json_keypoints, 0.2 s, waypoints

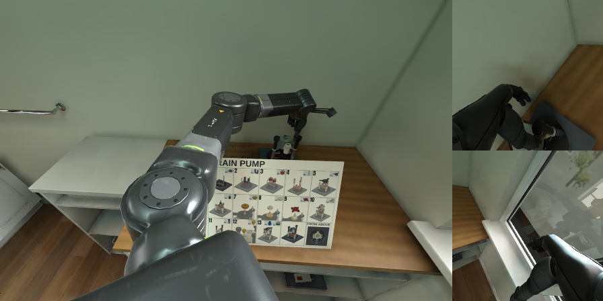R 443 -211 1308, 0 0 -100, 100 0 0, 96, tips 15 -12 123, 21 106 124, 4 106 125, -13 107 122, -28 104 102. L 606 552 1006, 0 0 -100, -75 -66 0, 68, tips 13 -1 124, 24 -84 125, 6 -84 125, -10 -40 66, -21 -39 59. Base. Head 65 41. Camera 28 78 1483, 32 69 -65, 91 -42 0
{"right": {"points": [443.1, -210.9, 1427.7, 384.9, -211.0, 1307.8, 500.9, -211.0, 1307.6], "thumb": [14.9, -12.0, 123.1], "index": [21.1, 105.6, 124.2], "middle": [3.9, 106.3, 125.3], "ring": [-12.5, 106.7, 121.6], "little": [-28.1, 104.4, 102.2]}, "left": {"points": [606.4, 552.2, 1125.6, 573.2, 523.1, 1005.6, 639.3, 581.3, 1005.5], "thumb": [13.4, -1.0, 123.6], "index": [24.1, -84.4, 125.2], "middle": [5.9, -83.8, 125.1], "ring": [-9.8, -40.2, 66.0], "little": [-21.4, -39.4, 59.1]}, "base": [0.0, 0.0, 0.000], "head": [1.136, 0.712]}

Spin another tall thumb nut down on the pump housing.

{"right": {"points": [442.2, -211.0, 1428.1, 384.1, -211.1, 1308.2, 500.1, -211.1, 1308.0]}, "left": {"points": [621.3, 560.6, 1126.2, 592.1, 534.7, 1006.2, 650.8, 586.3, 1006.2], "thumb": [15.4, -12.0, 124.6], "index": [24.1, -84.6, 125.2], "middle": [5.8, -83.9, 125.1], "ring": [-9.8, -40.2, 65.7], "little": [-20.9, -39.5, 58.7]}, "base": [0.0, -0.2, 0.001]}
